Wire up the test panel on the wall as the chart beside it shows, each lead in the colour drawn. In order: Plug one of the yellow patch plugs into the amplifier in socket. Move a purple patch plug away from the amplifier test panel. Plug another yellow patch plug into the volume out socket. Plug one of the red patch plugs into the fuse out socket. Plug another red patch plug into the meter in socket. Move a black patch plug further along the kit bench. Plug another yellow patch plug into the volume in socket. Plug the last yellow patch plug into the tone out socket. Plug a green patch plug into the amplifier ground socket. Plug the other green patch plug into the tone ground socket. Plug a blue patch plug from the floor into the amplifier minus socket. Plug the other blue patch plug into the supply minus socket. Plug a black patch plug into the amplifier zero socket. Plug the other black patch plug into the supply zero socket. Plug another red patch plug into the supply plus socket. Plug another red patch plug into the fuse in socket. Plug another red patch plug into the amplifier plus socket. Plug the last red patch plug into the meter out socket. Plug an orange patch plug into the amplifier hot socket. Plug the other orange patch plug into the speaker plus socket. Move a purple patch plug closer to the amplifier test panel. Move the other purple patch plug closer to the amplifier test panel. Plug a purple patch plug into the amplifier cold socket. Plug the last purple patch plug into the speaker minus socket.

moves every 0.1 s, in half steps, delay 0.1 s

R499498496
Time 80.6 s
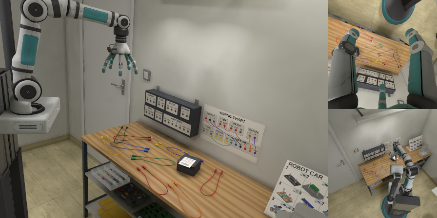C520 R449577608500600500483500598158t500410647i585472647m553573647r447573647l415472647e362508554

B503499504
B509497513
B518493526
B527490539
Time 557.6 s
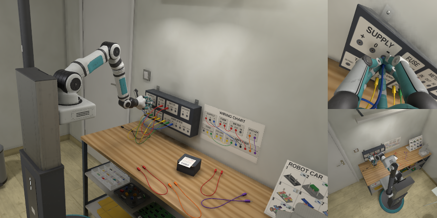C520 R491664733570518569563531428006t500489645i512496646m507510646r493508646l489496646e426559654

R507498502l538512465
R514498510t500525481i466511468m479470468r522471468l536512467
R518496514i465511467m478469467r522471467
R522496518t500526479i464512466m478468465r523470465l538512464
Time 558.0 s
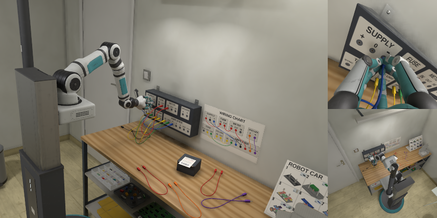C520 R492664734570518569563531428006t500490645i511496645m506510646r493508646l489497646e426560654

R522496518
R521496516
hold
R521496516
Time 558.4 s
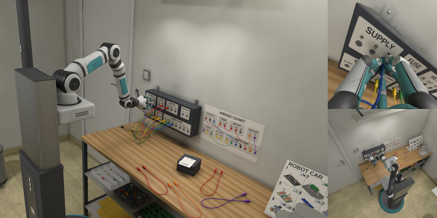C520 R492664735570518569563530428005t500490645i511497645m506510645r493507645l489497646e427561654

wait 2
R516496509
R510496503
R503496497
R499496492
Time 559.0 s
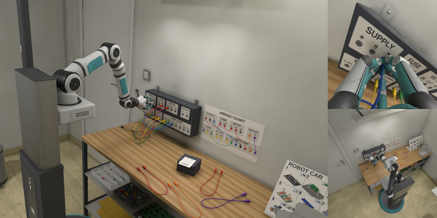C520 R492664735570518569563531428005t500490645i511497645m506510646r493507645l489496646e427560654

R499496492
R499496492500500500500
hold
hold
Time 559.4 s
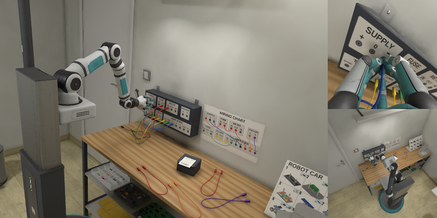C520 R492664735570517569563531429006t500490645i511497645m506510646r493507645l489496646e427560654

R500496494t500514491i479507486m487482485r514483485l522507485
R500496496t500500499i499500500m500499500r500499500l501500500
Rt500499500i501500500m500501500r500501500l499500500
R498496494r500500499
R487496483t500500499i500500499m500500499r500500499
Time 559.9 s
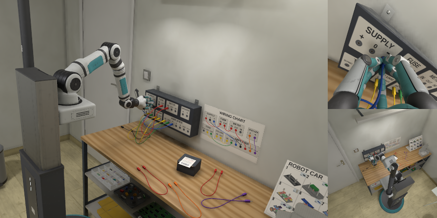C520 R492664734570518569563531428011t500487646i514496646m507512647r491509647l487495647e426560654

R470496466i500500499m500500499r500500499l500500499
R454488451497500503500t500496499i504499499m503503499r498504499l496499499
R443478445493500509500t500491501i508497500m506507500r495508500l491497500
R443466445486500514500t500487502i511496501m508509501r493511501l488497500
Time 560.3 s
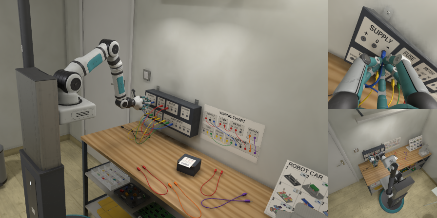C520 R482661725569522569562531428017t500483645i516495645m509514645r490512645l484494646e423552652

R448460447483500517500t500488501i511496501m508510501r493511501l488497500
R460464457487500516500t500492501l492498501
R473474469490500512500
R488486485
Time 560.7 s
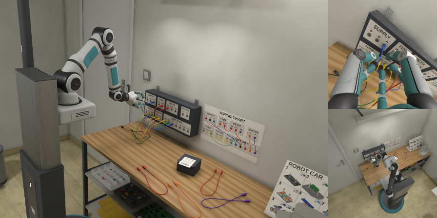C520 R473655716566536566559529425041t500471646i527491646m516523646r483522646l473492647e416536643

R496494495
Rr500501500
Ri501500500
R499498498
R493500503501492502500
